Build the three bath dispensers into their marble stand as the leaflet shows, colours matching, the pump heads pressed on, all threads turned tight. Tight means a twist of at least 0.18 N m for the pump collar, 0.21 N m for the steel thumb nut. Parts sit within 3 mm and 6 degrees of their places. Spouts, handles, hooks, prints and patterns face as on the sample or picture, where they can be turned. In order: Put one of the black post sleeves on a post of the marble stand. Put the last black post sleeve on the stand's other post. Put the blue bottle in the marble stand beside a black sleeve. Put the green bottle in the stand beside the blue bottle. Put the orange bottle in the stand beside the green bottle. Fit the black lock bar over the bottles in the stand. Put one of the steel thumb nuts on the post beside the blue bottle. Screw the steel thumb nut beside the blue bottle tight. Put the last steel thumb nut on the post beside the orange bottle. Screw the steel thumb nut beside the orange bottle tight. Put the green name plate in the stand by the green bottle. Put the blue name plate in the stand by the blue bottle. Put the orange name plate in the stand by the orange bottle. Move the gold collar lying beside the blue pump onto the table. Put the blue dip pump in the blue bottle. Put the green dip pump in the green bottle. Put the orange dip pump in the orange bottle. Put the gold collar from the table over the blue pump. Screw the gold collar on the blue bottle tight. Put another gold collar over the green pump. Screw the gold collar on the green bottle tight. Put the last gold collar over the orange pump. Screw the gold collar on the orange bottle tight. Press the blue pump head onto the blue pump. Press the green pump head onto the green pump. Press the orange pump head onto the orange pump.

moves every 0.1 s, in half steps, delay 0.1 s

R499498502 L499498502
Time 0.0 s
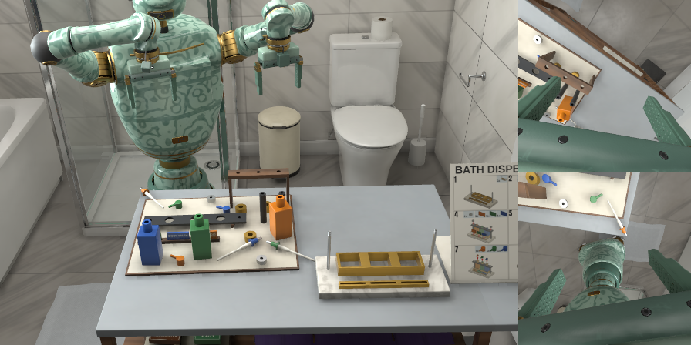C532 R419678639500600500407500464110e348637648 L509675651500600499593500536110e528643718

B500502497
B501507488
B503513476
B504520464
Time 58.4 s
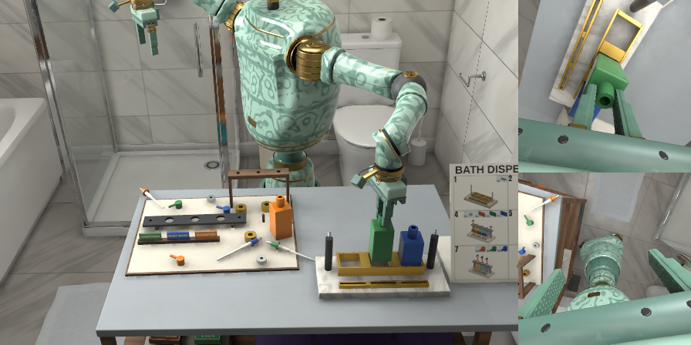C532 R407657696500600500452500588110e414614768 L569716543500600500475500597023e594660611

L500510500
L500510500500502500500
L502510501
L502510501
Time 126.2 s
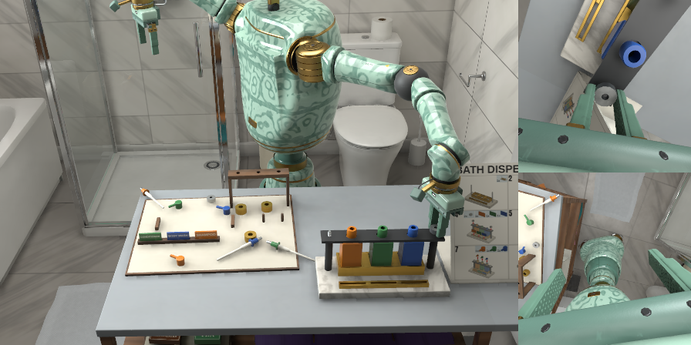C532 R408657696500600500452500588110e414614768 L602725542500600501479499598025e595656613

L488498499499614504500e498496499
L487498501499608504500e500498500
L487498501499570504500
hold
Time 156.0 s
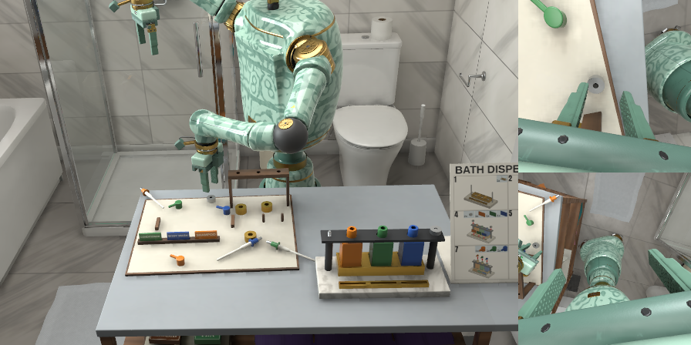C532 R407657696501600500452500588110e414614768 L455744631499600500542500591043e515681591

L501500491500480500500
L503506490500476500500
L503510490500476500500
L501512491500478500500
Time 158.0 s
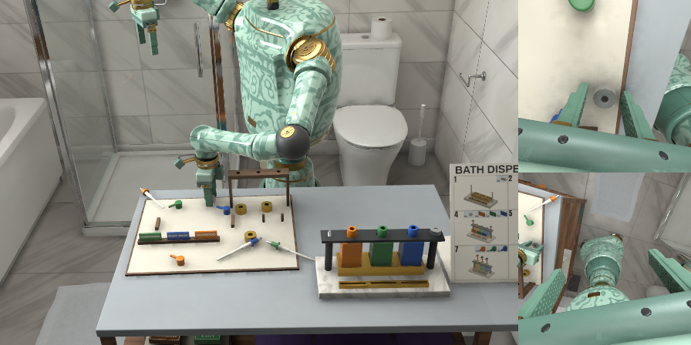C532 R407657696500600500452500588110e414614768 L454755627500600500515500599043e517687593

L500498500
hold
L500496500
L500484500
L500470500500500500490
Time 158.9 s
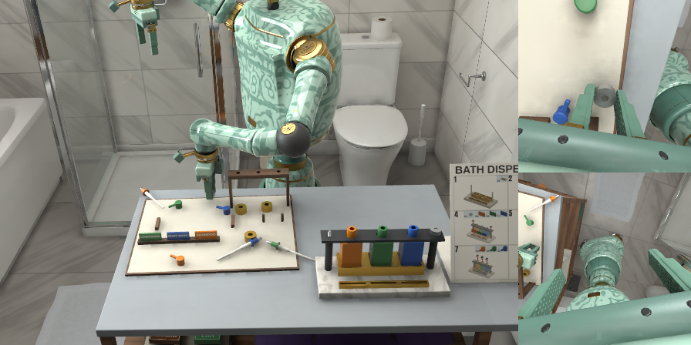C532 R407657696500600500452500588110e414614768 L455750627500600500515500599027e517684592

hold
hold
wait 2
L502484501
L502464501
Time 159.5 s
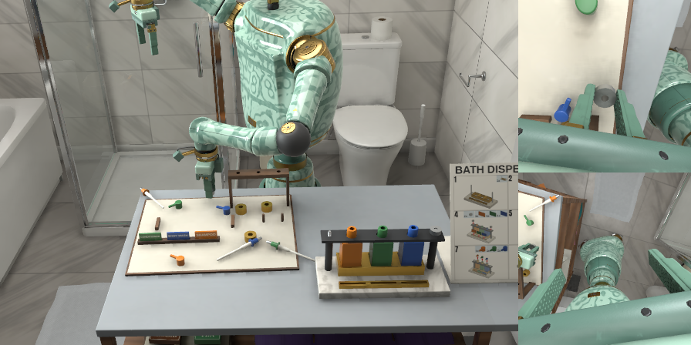C532 R407657696500600500452500588110e414614768 L454749627500600500515500599027e517684592

L500438500
L502418497500496500500
L513404489500480500500
L522402479498462499500
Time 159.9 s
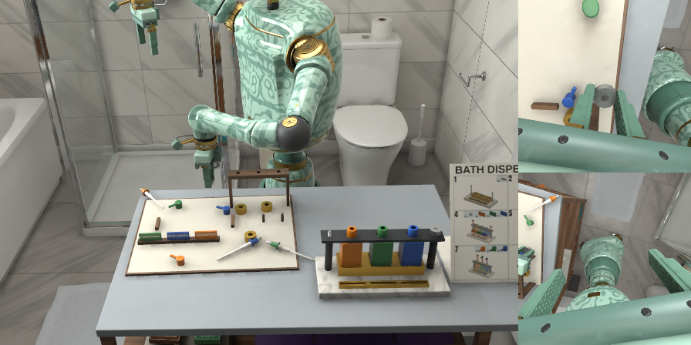C532 R407657696501600500452500588110e414614768 L455737627500600500514500599027e517678590

L541412460498452499500
L558432443501448498500
L571456428501446498500
L578476421500446500500
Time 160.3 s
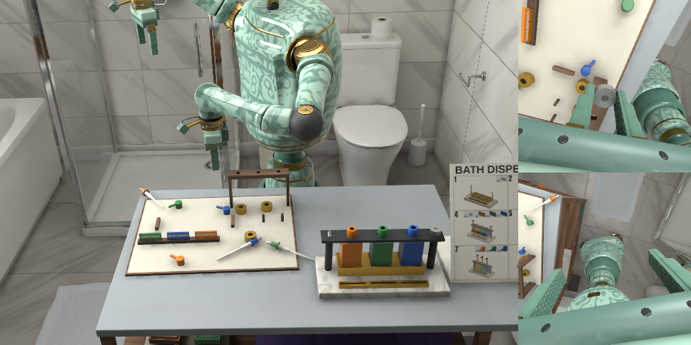C532 R407657696501600500452500588110e414614768 L462719619500600500482500598027e527670586

L581492418498446499500
L581498418498446499500
L581498418500446500500
L581496418500446500500
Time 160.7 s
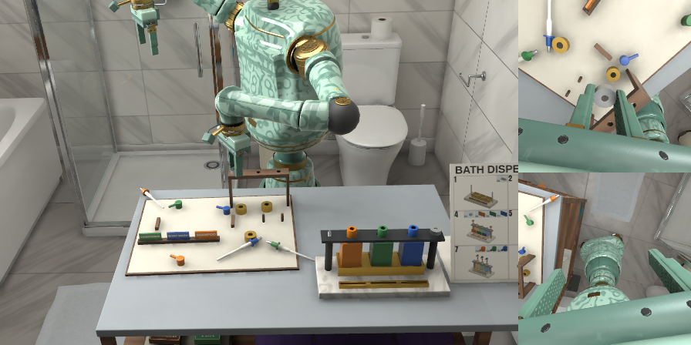C532 R407657696501600500452500588110e414614768 L479716602500600500446500584026e550665586

L581498418498446499500
L580498419498446499500
L578498421500448500500
L580498419500448500500
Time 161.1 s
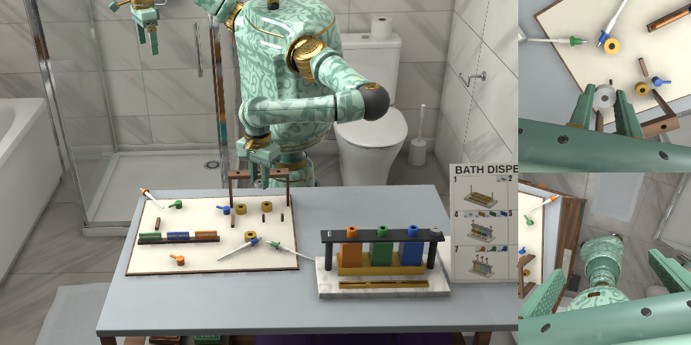C532 R407657696501600500452500588110e414614768 L496716584500600500417500556026e568657592

L578498421498448499500
L578496421498448499500
L578496421498448499500
L580498419500446500500e521494515
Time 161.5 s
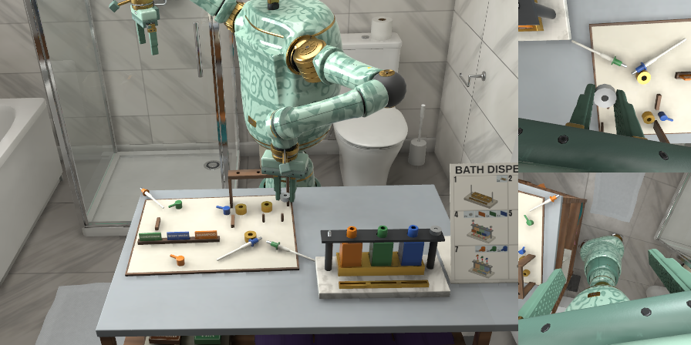C532 R407657696501600500452500588110e414614768 L512716567500600500402500521026e578652597

L577500422500448500500e515500510
L572502426498452499500e507502505
L558506438498462499500
L545510454498472499500
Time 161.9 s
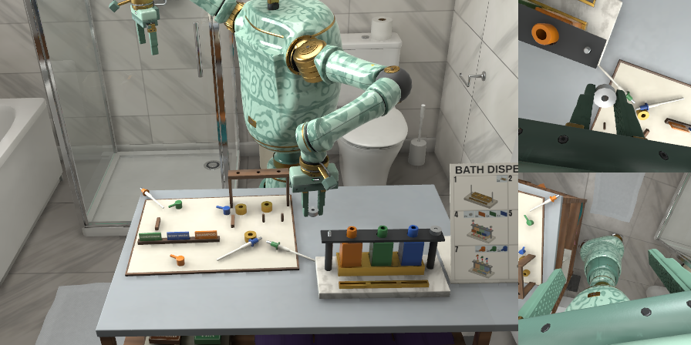C532 R407657696500600500452500588110e414614768 L529716550499600501402499483026e581651600

L529514469498482499500
L517514483498490499500
L507508493
hold
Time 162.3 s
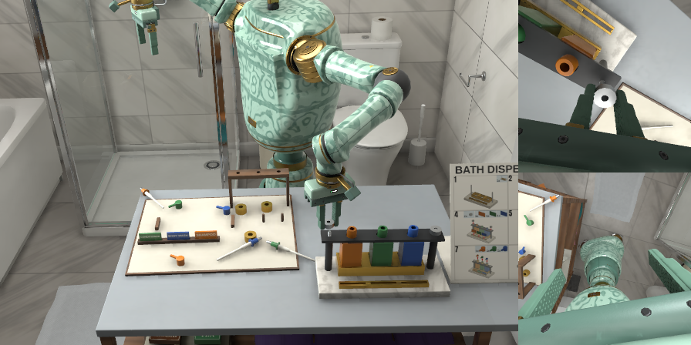C532 R407657696500600500452500588110e414614768 L536719542500600500405500467026e580652599

hold
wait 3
L497500500
hold
hold
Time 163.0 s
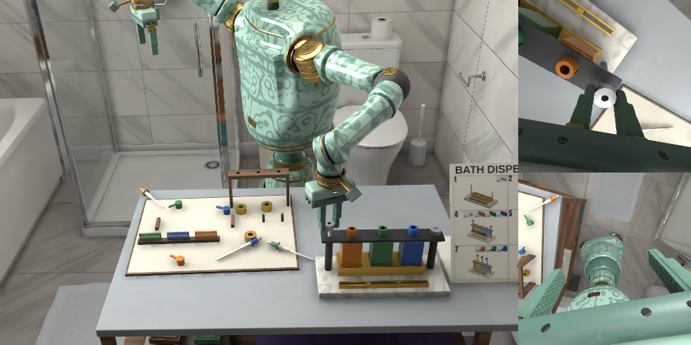C532 R407657696500600500452500588110e414614768 L536719542500600500405500467026e580652599

hold
L502500501
L504504505
L505508506
L505508506
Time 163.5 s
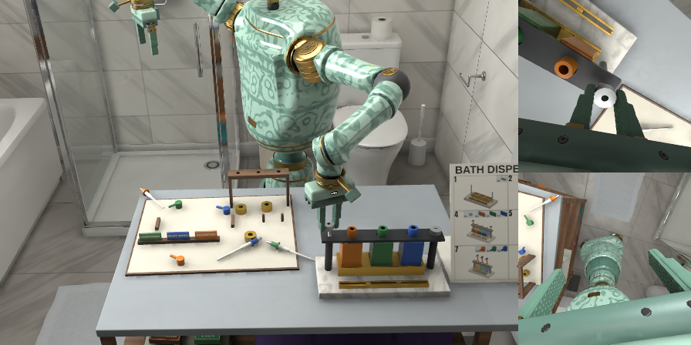C532 R407657696500600500452500588110e414614768 L536720542500600500405500467026e580652599

L502508504502500501500
L500508503
L500508500
L500508500
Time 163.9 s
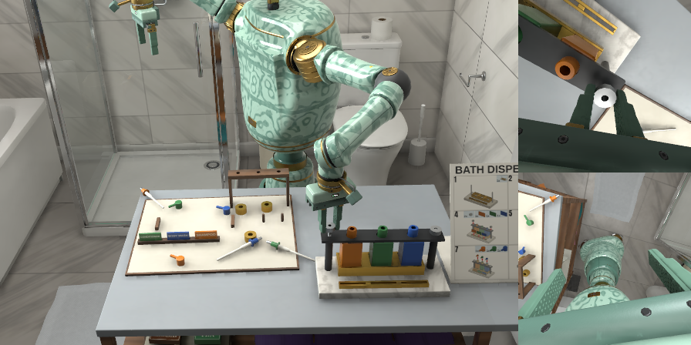C532 R407657696500600500452500588110e414614768 L536722543499600500406500467026e580652599

L502508501
L500508503
L500508500
L500508500500500500504
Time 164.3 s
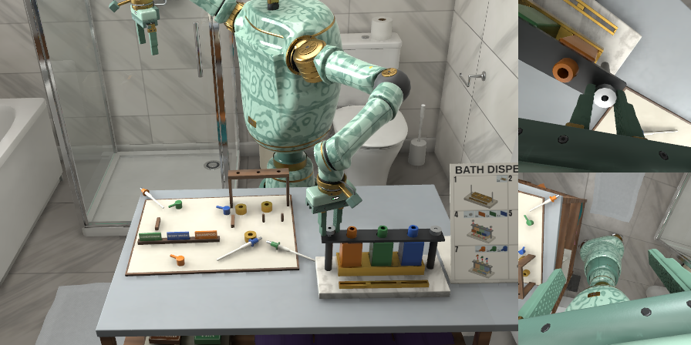C532 R407657696500600500452500588110e414614768 L536724543499600500405500467025e580652599

L500506500
hold
L501500498
L500500500
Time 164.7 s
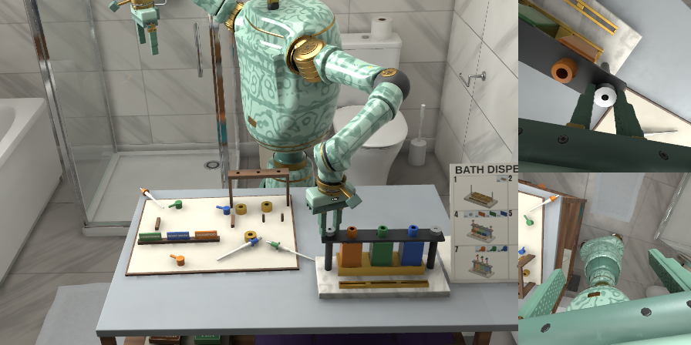C532 R407657697500600500452500588110e414614768 L536724543499600500405500467025e580652599

hold
hold
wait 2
L500500500500546500500
L500500500500594500500
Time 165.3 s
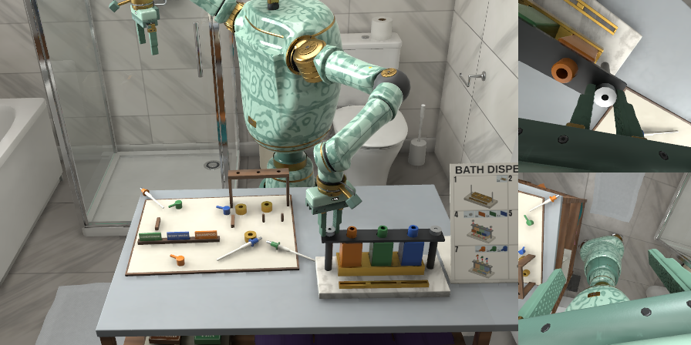C532 R407657696500600500452500588110e414614768 L536724543500600501404500470025e580652599

L500500500500614500500
L500500500500616500500
L498500499500614500500
L498500499500616500500e500502500
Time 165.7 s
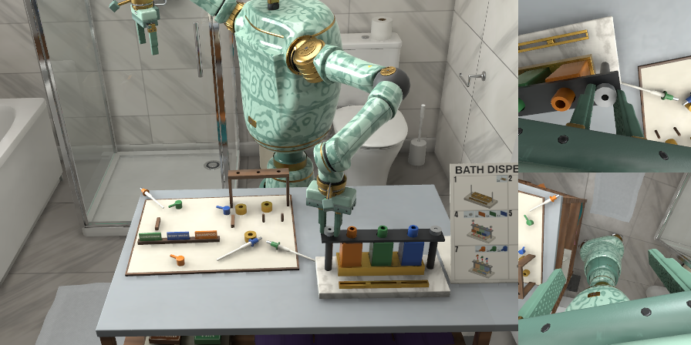C532 R407657696500600500452500588110e414614768 L537724543500600501413500550025e579651599

L497500500499616502500
L497500500499616502500
L496500499500616500500
L494500501500616500500
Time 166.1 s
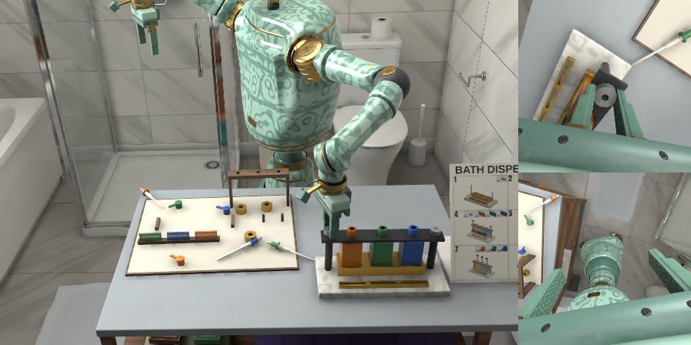C532 R408657696500600500452500588110e414614768 L537724543501600500480500598025e579651599

L494500501500614500500
L495500504502614501500e502504501
L495500504502616501500
L495500504502618501500
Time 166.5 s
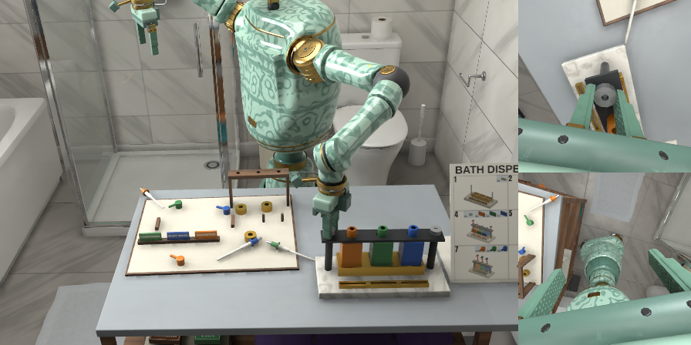C532 R407657696500600500452500588110e414614768 L537724542501600499559500581025e579650599

L495500504500616500500
L495500507501608498500
L495500507503568500500
hold
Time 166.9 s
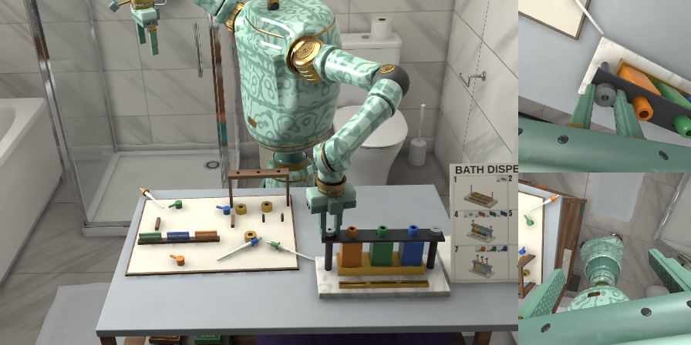C532 R407657696500600500453500588110e414614768 L537725542500600498599500515025e579649599

hold
hold
L498500506500454500510
L500500507500408500500e501508498
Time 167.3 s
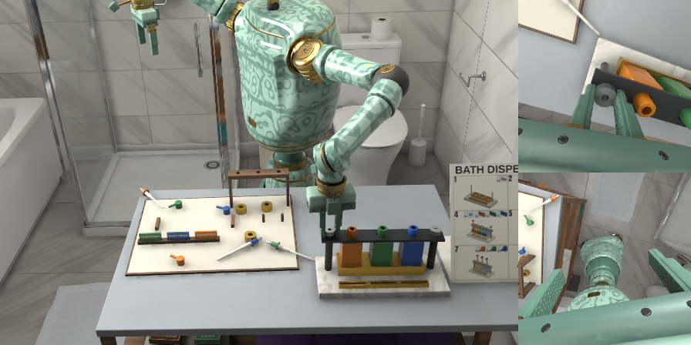C532 R407657696500600500452500588110e414614768 L537725542500600499599500513028e579649599

L504500505501386498500
L502500504502384501500
L502500504500384500500
L502498504500386500500
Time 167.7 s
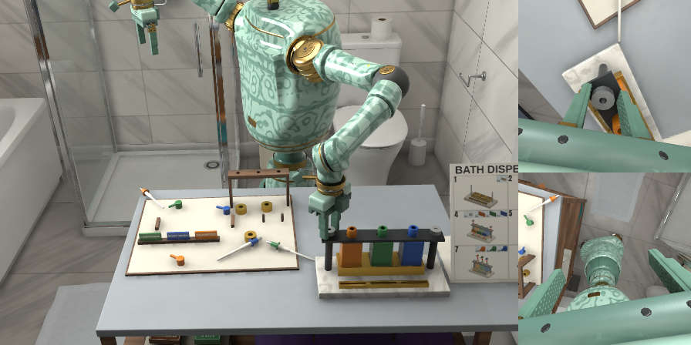C532 R407657696500600500453500588110e414614768 L537725543501600500558500582035e579650599

L500498503500386500500
L500498503500386500500e503506502
L499498504500386500500
L498498503500384500500
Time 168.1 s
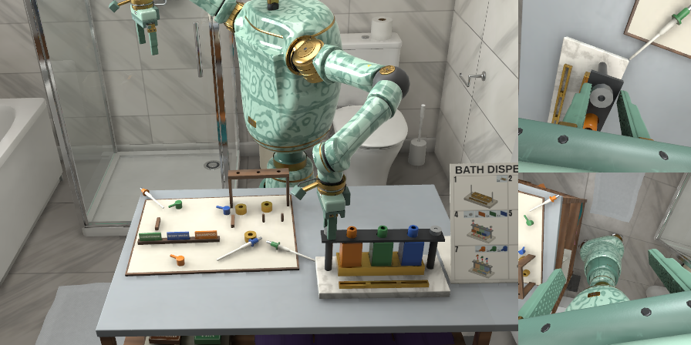C532 R407657696501600500453500588110e414614768 L537725544501600501479499598035e579650599

L499498502500384500500
L499500502500386500500
L499500502501386498500e503508502
L499498502501384498500
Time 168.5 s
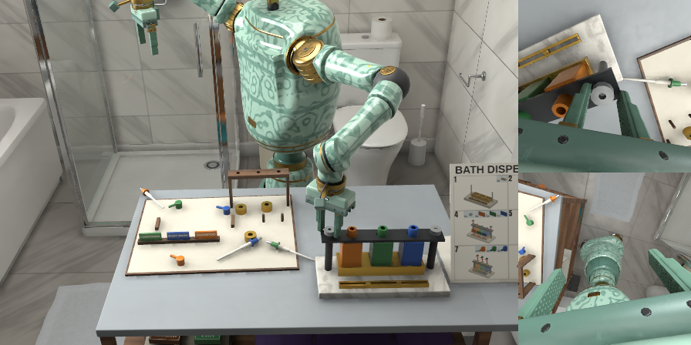C532 R407657696500600500452500588110e414614768 L536725544500600501413499549035e579651599

L498498499498386499500
L499500502498386499500
L499500502500386500500
L500498500501386498500
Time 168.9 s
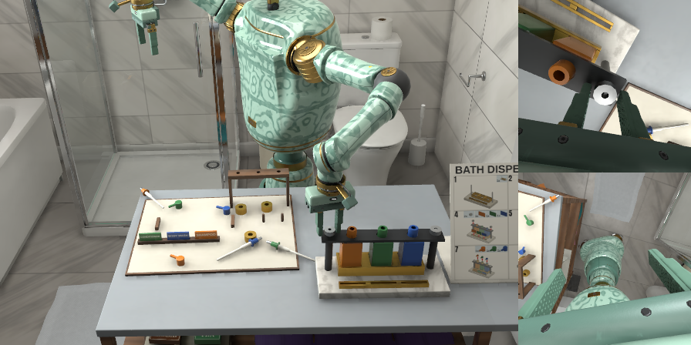C532 R407657696500600500452500588110e414614768 L536725544499600501405500468035e580652599

L501498498500386497500e500510497
L501498498500384497500
L500498500500386500500
L502500501500388500500
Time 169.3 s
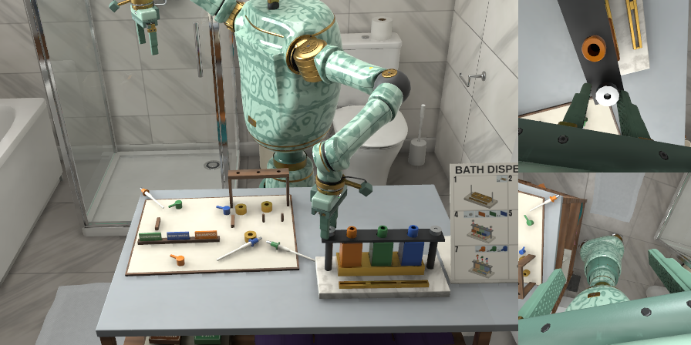C532 R407657696500600500452500588110e414613768 L536724544500600501452500412035e580653599

L500500500501386498500
L500500500501402498485
L502500501500480500500
L500500507500562500500e503504502
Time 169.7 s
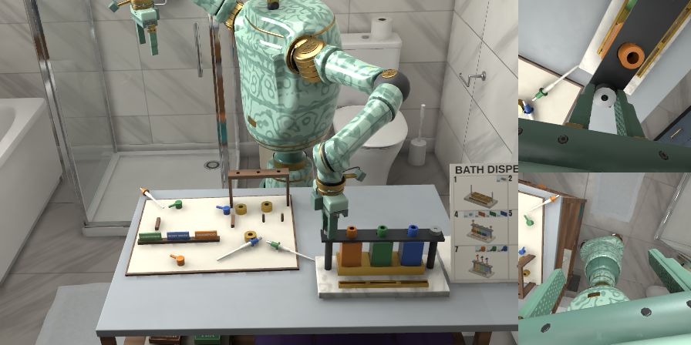C532 R407657696500600500452500588110e414614768 L536724543500600501531501405027e580653599

L501500506500606500500
L501500506502618501500
L499500504502620501490
L499500504502618501500
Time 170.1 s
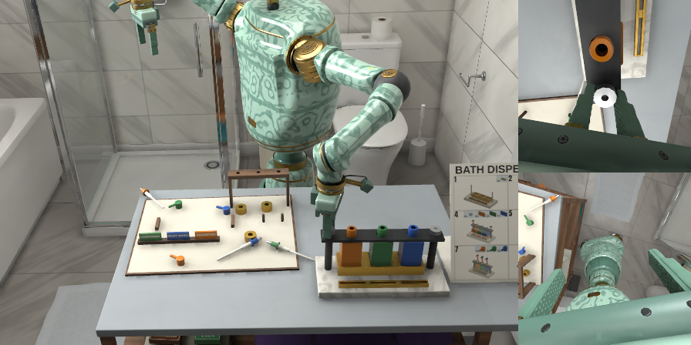C532 R407657696500600500452500588110e414614768 L536724543500600500460500408027e580653599

L500500503500618500500
L500500503500618500500e502502501
L499500502502618501500
L499500502502616501500
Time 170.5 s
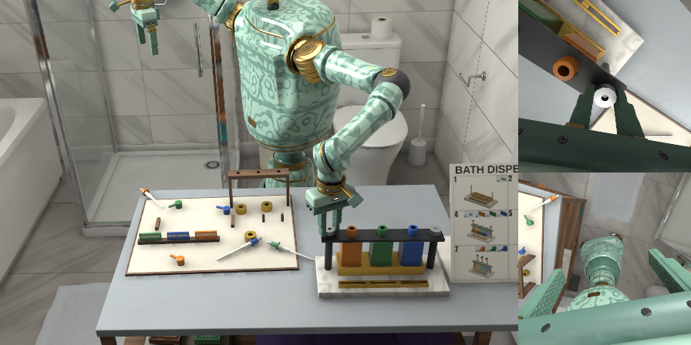C532 R407657696500600500452500588110e414614768 L536725544500600500404500471027e580652599

L499500502499614502500
L498500503499616502500
L496500502502616501500
L496500502502616501500
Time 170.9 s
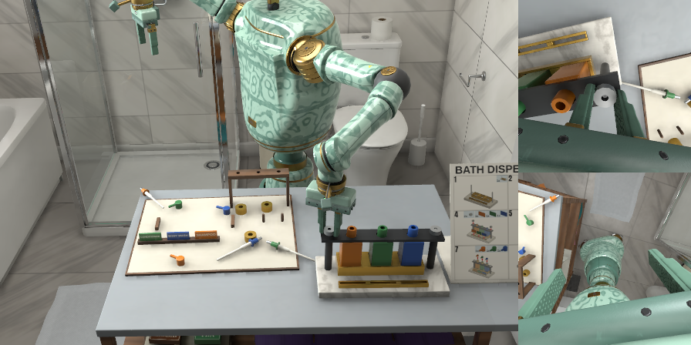C532 R407657696500600500452500588110e414614768 L537725544500600500415500553027e580651599

L496500502500614503500e502502501
L495500504500616503500
L495500504500616503500
L495500504502616501500
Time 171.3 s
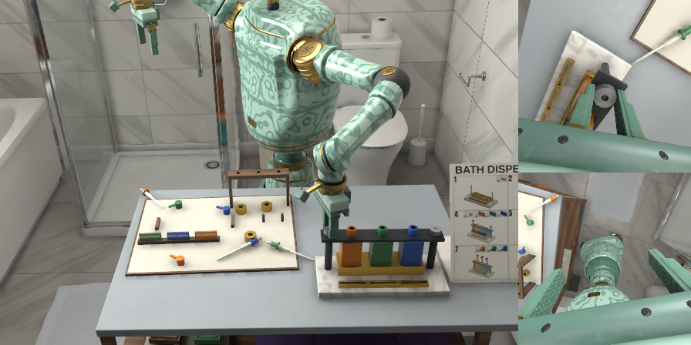C532 R408657696500600500452500588110e414614768 L537725543500600500483500598027e580651599

L494500505502616501500
L494500505503618502500e500504500
L494500505503616502500
L495500507502614501500
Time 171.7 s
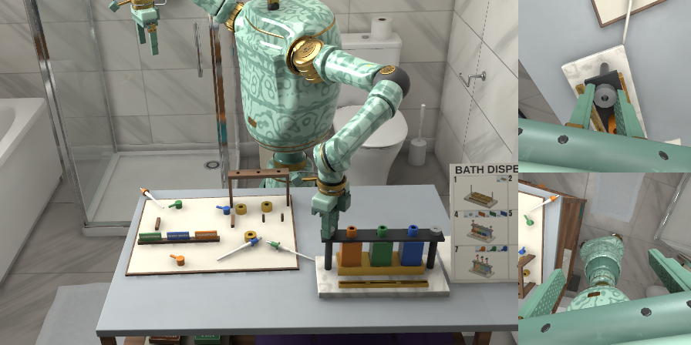C532 R407657696500600500452500588110e414614768 L537725543500600500562500578027e579650599

L497500505502616501500
L498500503502608501500
L498500503502570501500
hold
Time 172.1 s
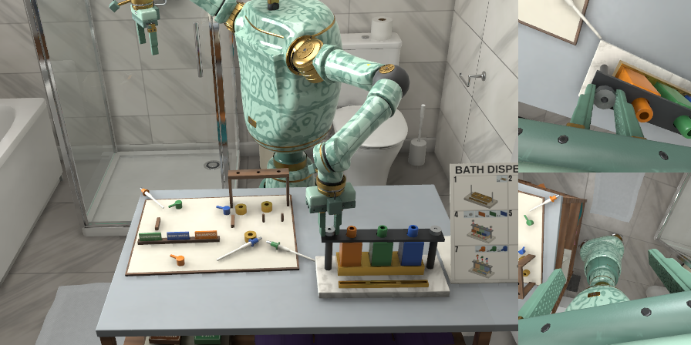C532 R407657696500600500452500588110e414614768 L536725543500600500599500511025e579649599

L498498503500504500504
hold
hold
hold
